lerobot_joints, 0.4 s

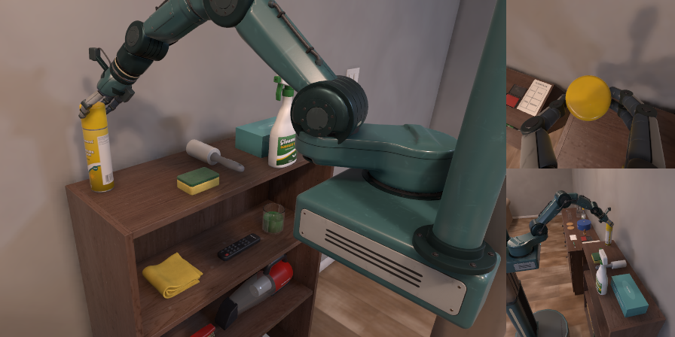R joints -35 22 40 80 22 17 63, 706 230 1252, 65 26 -72, 37 -93 0, 49, tips 0 -35 122, 10 29 123, -10 29 123. Torso joints 925. Camera -131 590 1497, 62 -67 -41, -72 -69 4
{"j1.pos": -35.3, "j2.pos": 22.4, "j3.pos": 40.1, "j4.pos": 80.0, "j5.pos": 22.0, "j6.pos": 16.9, "j7.pos": 62.6, "grip.pos": 46, "thumb_x.pos": 0.0, "thumb_y.pos": -34.6, "thumb_z.pos": 122.0, "index_x.pos": 9.7, "index_y.pos": 29.2, "index_z.pos": 122.9, "middle_x.pos": -9.7, "middle_y.pos": 28.6, "middle_z.pos": 123.1, "t1.pos": 924.9}

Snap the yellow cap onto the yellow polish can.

{"j1.pos": -35.1, "j2.pos": 22.2, "j3.pos": 40.5, "j4.pos": 79.9, "j5.pos": 22.4, "j6.pos": 16.6, "j7.pos": 62.2, "grip.pos": 47, "thumb_x.pos": 0.0, "thumb_y.pos": -35.8, "thumb_z.pos": 122.0, "index_x.pos": 9.7, "index_y.pos": 30.3, "index_z.pos": 122.9, "middle_x.pos": -9.7, "middle_y.pos": 29.8, "middle_z.pos": 123.1, "t1.pos": 924.9}
